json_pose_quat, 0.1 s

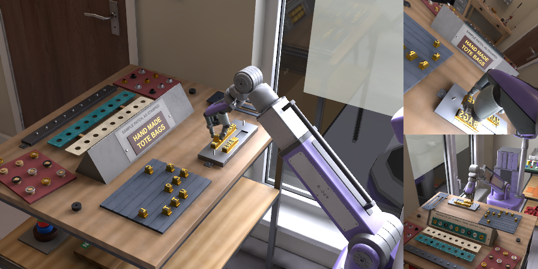R 591 -45 80, -12 1 -99, 99 0 -12, 0, tips 15 35 121, 16 63 122, 7 33 70, -8 29 64, -17 31 57. Base. Camera -86 1203 1021, 42 -72 -55, -86 -51 1
{"arm": {"position": [0.591, -0.045, 0.080], "rotation": [0.047, -0.705, -0.706, 0.040], "gripper": 0.000, "thumb": [0.015, 0.035, 0.121], "index": [0.016, 0.063, 0.122], "middle": [0.007, 0.033, 0.070], "ring": [-0.008, 0.029, 0.064], "little": [-0.017, 0.031, 0.057]}, "base": [0.000, 0.000, 0.000]}

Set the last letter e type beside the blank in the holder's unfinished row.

{"arm": {"position": [0.580, -0.098, 0.079], "rotation": [0.050, -0.706, -0.705, 0.047], "thumb": [0.016, 0.049, 0.116], "index": [0.018, 0.050, 0.119], "ring": [-0.008, 0.029, 0.063], "little": [-0.016, 0.031, 0.057]}}
